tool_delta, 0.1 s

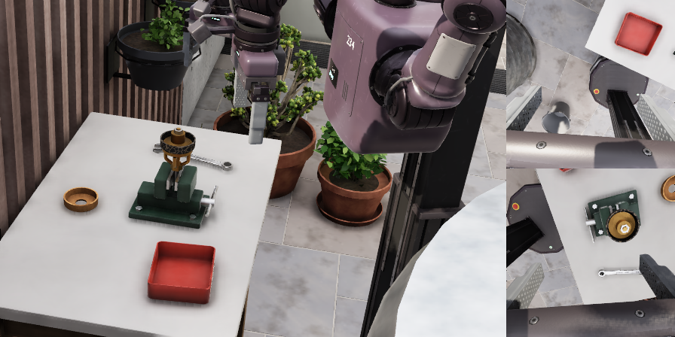R -11 669 1508, 0 100 0, -95 0 30, 110. L 46 581 1125, 0 100 0, -21 0 98, 110. Base. Camera 1839, 5 51 86, 100 -9 0

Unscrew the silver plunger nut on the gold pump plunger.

R500512514500500550500 L500500500 B500500500
